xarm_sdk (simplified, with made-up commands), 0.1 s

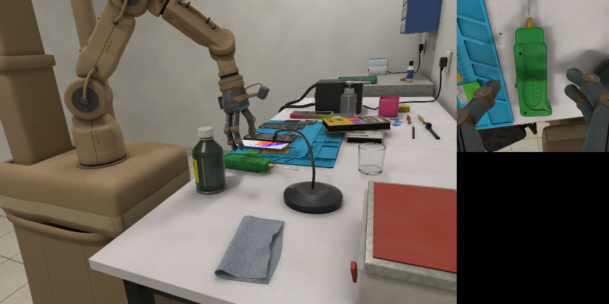R 354 172 76, 21 -3 -98, -11 -99 0, 66, tips 0 -40 122, 10 40 123, -10 40 123. Camera 626 -484 286, -42 85 -32, 91 42 -8
arm.set_servo_cartesian([354.3, 172.4, 75.8, 179.8, -12.1, -6.4])
arm.set_gripper_position(526)
arm.move_thumb(0.0, -40.3, 122.2)
arm.move_index(9.7, 39.6, 123.3)
arm.move_middle(-9.7, 39.6, 123.1)

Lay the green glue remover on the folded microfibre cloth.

arm.set_servo_cartesian([354.2, 172.8, 71.8, 179.9, -11.9, -6.6])
arm.move_thumb(0.0, -38.9, 122.2)
arm.move_index(9.7, 38.6, 123.3)
arm.move_middle(-9.7, 38.3, 123.1)
